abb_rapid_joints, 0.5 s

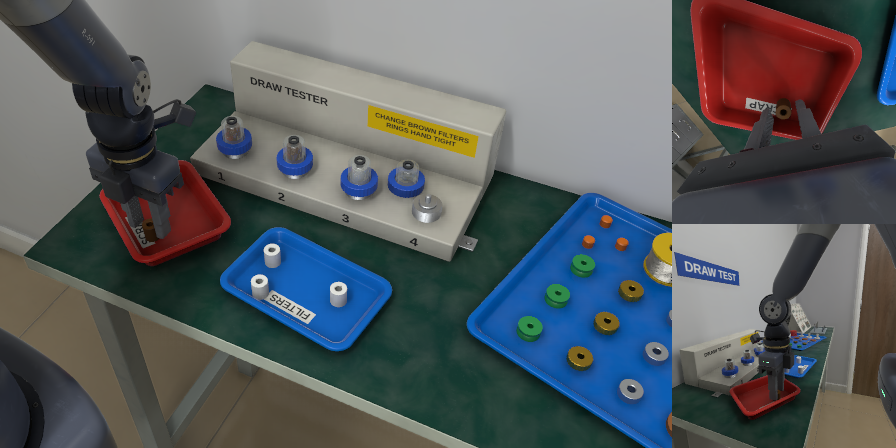R joints -18 46 104 0 29 -167, 425 116 33, 1 0 -100, 9 -100 0, 35. Torso joints 537. Base. Camera -19 -460 722, 60 37 -71, 53 -85 0
MoveAbsJ [-17.6,46.4,104.4,-0.1,28.8,-167.3], vmax, fine, tool0;
g_MoveTo 35.2;
Set_torso [537.3];
Set_base [0.0,0.0,0.0];

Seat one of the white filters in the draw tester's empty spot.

MoveAbsJ [-7.6,40.5,103.7,-0.1,35.4,-167.0], vmax, fine, tool0;
Set_base [0.1,-0.1,0.0];
